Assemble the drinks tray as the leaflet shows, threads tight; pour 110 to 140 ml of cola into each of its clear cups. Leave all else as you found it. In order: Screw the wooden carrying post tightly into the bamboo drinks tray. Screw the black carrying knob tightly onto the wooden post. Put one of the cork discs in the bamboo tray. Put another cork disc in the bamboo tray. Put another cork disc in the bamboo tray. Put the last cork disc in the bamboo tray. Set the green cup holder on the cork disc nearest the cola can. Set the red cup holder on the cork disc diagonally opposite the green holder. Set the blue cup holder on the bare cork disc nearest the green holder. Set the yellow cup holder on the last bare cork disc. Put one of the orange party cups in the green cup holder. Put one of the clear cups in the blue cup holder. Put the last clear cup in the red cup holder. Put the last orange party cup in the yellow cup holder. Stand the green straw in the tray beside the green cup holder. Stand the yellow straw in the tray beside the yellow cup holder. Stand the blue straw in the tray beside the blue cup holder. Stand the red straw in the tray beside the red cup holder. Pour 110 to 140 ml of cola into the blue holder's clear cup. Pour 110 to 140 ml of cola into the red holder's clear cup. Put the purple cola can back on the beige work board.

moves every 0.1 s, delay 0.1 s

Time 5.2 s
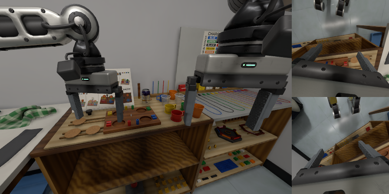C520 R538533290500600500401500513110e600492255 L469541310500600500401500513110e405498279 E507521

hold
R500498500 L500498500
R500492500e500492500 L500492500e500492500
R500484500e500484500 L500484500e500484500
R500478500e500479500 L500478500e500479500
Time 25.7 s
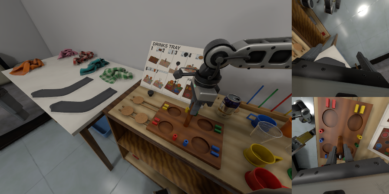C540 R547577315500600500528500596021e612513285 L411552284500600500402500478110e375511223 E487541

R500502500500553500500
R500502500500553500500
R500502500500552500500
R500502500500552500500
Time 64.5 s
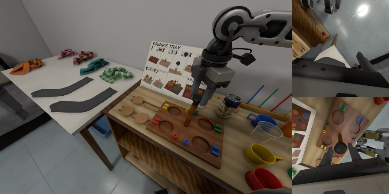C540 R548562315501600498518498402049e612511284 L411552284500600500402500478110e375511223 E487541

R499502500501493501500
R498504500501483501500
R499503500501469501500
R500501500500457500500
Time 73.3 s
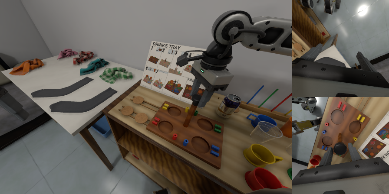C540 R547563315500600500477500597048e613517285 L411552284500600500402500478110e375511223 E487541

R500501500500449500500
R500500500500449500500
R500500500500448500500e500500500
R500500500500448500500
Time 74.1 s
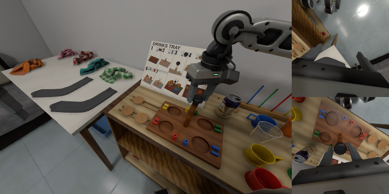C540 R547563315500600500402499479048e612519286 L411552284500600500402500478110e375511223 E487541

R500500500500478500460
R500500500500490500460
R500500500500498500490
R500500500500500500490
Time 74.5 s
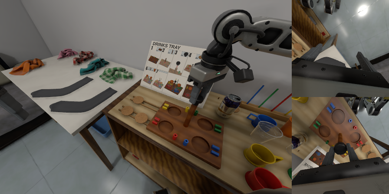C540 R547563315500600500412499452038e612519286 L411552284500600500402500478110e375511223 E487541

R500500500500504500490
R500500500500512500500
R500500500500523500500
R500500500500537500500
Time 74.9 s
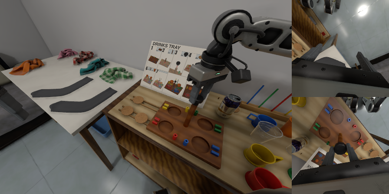C540 R547563315499600500407499464038e612519286 L411552284500600500402500478110e375511223 E487541

R500500500500547500500e500496499
R500500500500551500500
R500500500500551500500
R500500500500552500500
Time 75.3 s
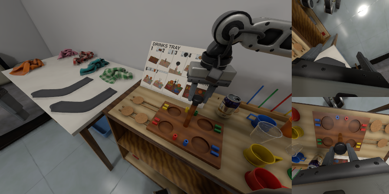C540 R547564315499600500405499533038e613518286 L411552284500600500402500478110e375511223 E487541

R500500500500552500500e499496499
R500500500500552500500
R500500500500552500500
R500500500500552500500
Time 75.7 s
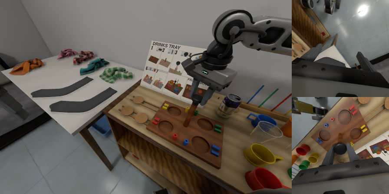C540 R547563315500600500456499590038e613517285 L411552284500600500402500478110e375511223 E487541

R499500500500552500500e499496500
R499500500500552500500
R500500500500552500500
R500500500500552500500e500496499
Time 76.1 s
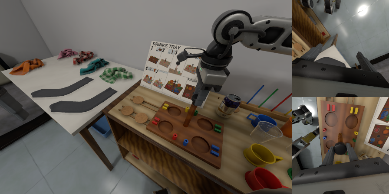C540 R547563315500600501533499594038e612516285 L411552284500600500402500478110e375511223 E487541

R500501500500552500500
R500501500500551500500
R500501501500551500500
R500501501500552500500e500496499
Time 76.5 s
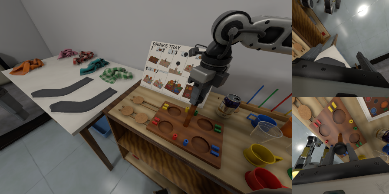C540 R547563315501600500590499544038e612515285 L411552284500600500402500478110e375511223 E487541

R500501500500552500500
R500501500500552500500
R500501500500552500500
R500501501500552500500e501496498
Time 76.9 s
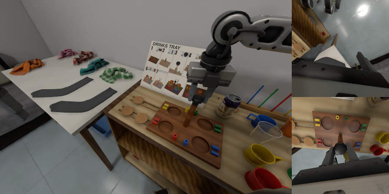C540 R547564315501600500594499467038e612514285 L411552284500600500402500478110e375511223 E487541

R500501501500552500500
R500501500500551500500
R500501500501546500500
R500501500500535500500
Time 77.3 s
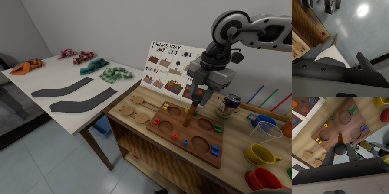C540 R547563315500600500545499411038e612513284 L411552284500600500402500478110e375511223 E487541

R500501501500522500500e501496498
R500501500500510500500
hold
hold
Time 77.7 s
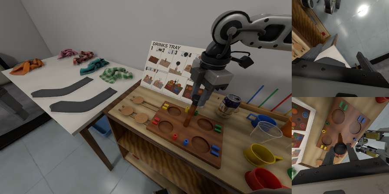C540 R547563315500600499518499402038e612511284 L411552284500600500402500478110e375511223 E487541

R500501500500500500510
hold
hold
hold
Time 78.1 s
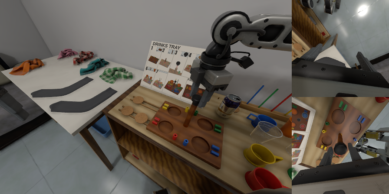C540 R547564315500600499518499402048e612511284 L411552284500600500402500478110e375511223 E487541

R500499500501496500500
R500499500501488500500
R500500500500477500500
R501500500499463500500
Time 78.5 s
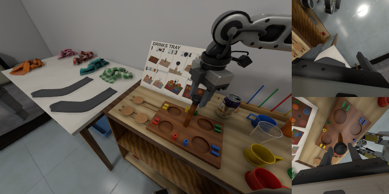C540 R547564315500600500530500405048e612512284 L411552284500600500402500478110e375511223 E487541

R501500500500453500500
R500500500500449500500
R499500500500448500500e500499500
R500500500500448500500
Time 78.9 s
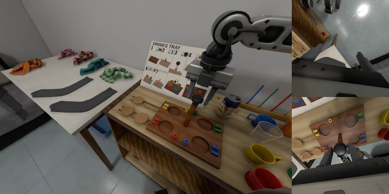C540 R547564315500600500585499447048e612514284 L411552284500600500402500478110e375511223 E487541

R500500500500448500500
R500501500500449500500
R500500501500449500500
R500500500500448500500e501502500
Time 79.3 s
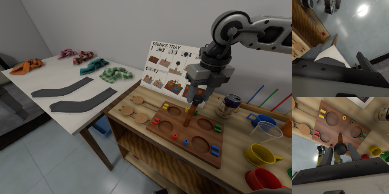C540 R547564315501600500597499522048e612514285 L411552284500600500402500478110e375511223 E487541

R500500500500448501500
R500500500500448500500
R500500500500448500500e500501500
R500500500500448500500
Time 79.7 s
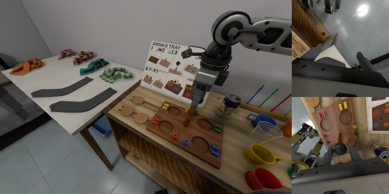C540 R547564315500600500553500585048e612516285 L411552284500600500402500478110e375511223 E487541

R500500500500449500500
R500500500500449500500
R500500500500448500500e500501500
R500500500500448500500
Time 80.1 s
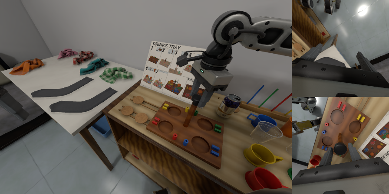C540 R547563315500600500477500597048e612517285 L411552284500600500402500478110e375511223 E487541

R500500500500448500500
R500500500500448500500
R500500500500448500500e500500500
R500500500500448500500
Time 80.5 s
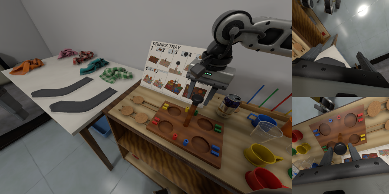C540 R547563315500600500415499552048e613518285 L411552284500600500402500478110e375511223 E487541

R500500500500449500500
R500500500500449500500
R500500500500454500500
R500500500500465499500e499498501
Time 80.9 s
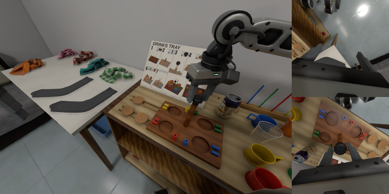C540 R547563315499600500402499478048e613519286 L411552284500600500402500478110e375511223 E487541

R500500500500478500460
R500500500500490500460
R500501500500498500490
R500501500500500500490
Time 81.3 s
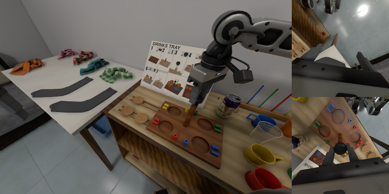C540 R547563315500600500412500452038e613519286 L411552284500600500402500478110e375511223 E487541

R500501500500500500490
hold
hold
hold
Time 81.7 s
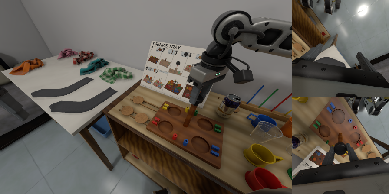C540 R547563315500600500412500452038e612519286 L411552284500600500402500478110e375511223 E487541

hold
R500501500500510500500
R500501500500521500500
R500501500500534500500
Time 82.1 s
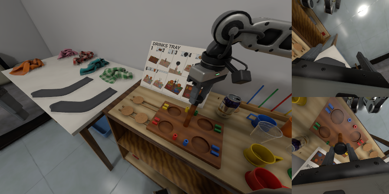C540 R547563315500600500408500461038e612519286 L411552284500600500402500478110e375511223 E487541

R500501500500546500500
R500501500500552500500e500496499
R500501500500553500500
R500501500500553500500
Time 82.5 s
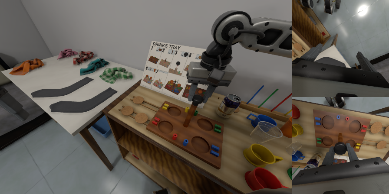C540 R547564315500600500404500529038e613518286 L411552284500600500402500478110e375511223 E487541

R500501500500552500500
R500501500500552500500e501496498
R500501500500553500500
R500501500500553500500
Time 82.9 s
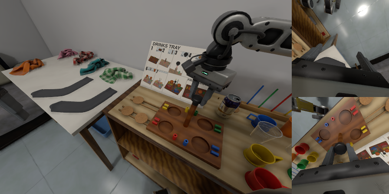C540 R547564315500600500453500588038e613517285 L411552284500600500402500478110e375511223 E487541

R500501500500553500500
R500501500500553500500
R500501500500553500500e500496499
R500501500500553500500
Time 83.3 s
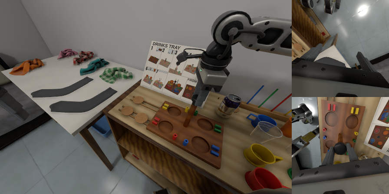C540 R547564315500600500531500595038e612517285 L411552284500600500402500478110e375511223 E487541

R500501500500553500500
R500501500500553500500e500497499
R500501500500552500500
R500501501500552500500
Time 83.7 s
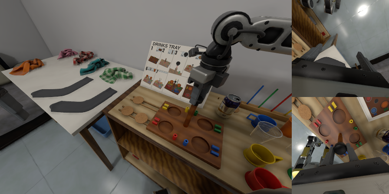C540 R547564315500600500590500544038e612515285 L411552284500600500402500478110e375511223 E487541

R500501501500553500500e500496499
R500501500500553500500
R500501500501551500500
R500501500500545500500
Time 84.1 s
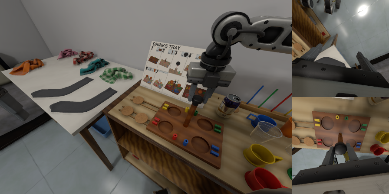C540 R547564315500600500594500467038e612514285 L411552284500600500402500478110e375511223 E487541

R500501501500538500500
R500501501500530500500e499496499
R500501500500525500500
R500501500500524500500
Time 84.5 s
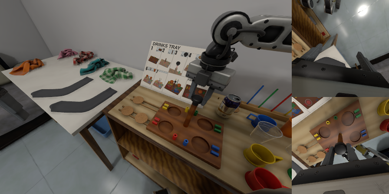C540 R547564315500600500564500423038e612513284 L411552284500600500402500478110e375511223 E487541

R500501500500522500500
R500501500500518500500
R500501500500513500500
R500501500500507500500
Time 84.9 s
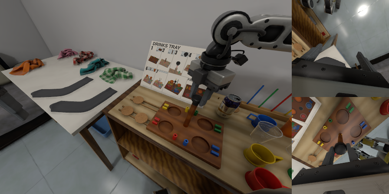C540 R547564315500600500538500408038e612512284 L411552284500600500402500478110e375511223 E487541

hold
hold
R500501500500500500500
hold
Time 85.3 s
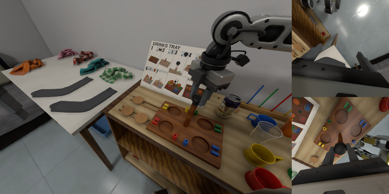C540 R547564315500600500534500406038e612512284 L411552284500600500402500478110e375511223 E487541

hold
R500501500500503500500
R500501500500508500500
R500501500500509500500
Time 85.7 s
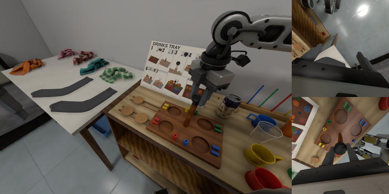C540 R547564315500600500530500405038e612512284 L411552284500600500402500478110e375511223 E487541

R500501500500509500500
hold
hold
R500501500500500500500
